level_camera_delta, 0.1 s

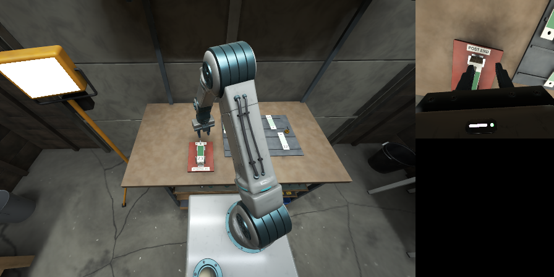R -23 675 523, 0 100 1, 94 0 33, 42. Base. Camera 796, 0 81 59, 100 0 0

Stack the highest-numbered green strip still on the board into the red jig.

R524498518501456501500 B500500500
